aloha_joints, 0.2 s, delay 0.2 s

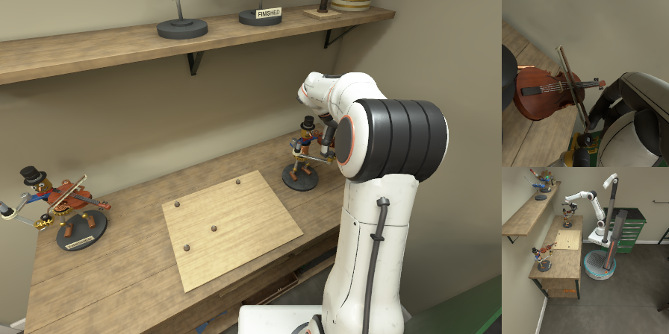R joints 3 25 89 -64 82 57, 641 -165 239, -22 -5 -97, 31 -95 -2, 18, tips 24 38 154, 25 93 157, 9 62 97, -14 57 84, -31 58 75. Torso joints 534. Base. Head 0 45. Camera 23 156 803, 71 0 -71, 0 -100 0
[0.056, 0.435, 1.545, -1.120, 1.430, 0.987, 0.13, 0.024, 0.038, 0.154, 0.025, 0.093, 0.157, 0.009, 0.062, 0.097, -0.014, 0.057, 0.084, -0.031, 0.058, 0.075, 0.534, 0.000, 0.000, 0.000, -0.001, 0.787]

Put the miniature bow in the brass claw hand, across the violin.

[0.055, 0.424, 1.537, -1.124, 1.449, 0.967, 0.16, 0.023, 0.034, 0.155, 0.025, 0.094, 0.157, 0.008, 0.062, 0.105, -0.014, 0.057, 0.090, -0.030, 0.056, 0.084, 0.534, 0.000, 0.000, 0.000, -0.001, 0.786]
